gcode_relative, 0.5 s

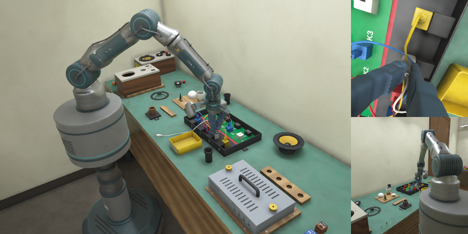R 328 -534 55, 5 5 -100, -93 36 -3, 7. Base. Camera -555 -1147 784, 61 60 -51, 65 -75 -10

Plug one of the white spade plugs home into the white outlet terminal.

G91 G1 X1.0 Y-2.9 Z18.0 A0.9 B-0.1 C0.0 S0.3
